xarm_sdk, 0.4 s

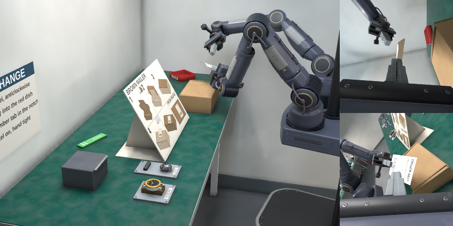R 578 -36 221, -26 91 -34, 77 -2 -64, 0. L 518 81 178, 64 -76 13, 35 13 -93, 0. Base. Camera -223 1899 766, 44 -81 -39, -88 -48 0
right.set_servo_cartesian([578.0, -35.7, 221.0, -117.8, -43.7, 36.0])
right.set_gripper_position(0)
left.set_servo_cartesian([518.0, 80.8, 178.4, -82.2, 20.4, -137.4])
left.set_gripper_position(0)
base.move(0.0, 0.0, 0.0)

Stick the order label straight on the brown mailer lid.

right.set_servo_cartesian([592.3, -20.3, 223.7, -134.4, -45.5, 44.1])
left.set_servo_cartesian([521.9, 80.9, 170.4, -84.0, 13.9, -121.7])
base.move(0.1, 0.0, 0.0)
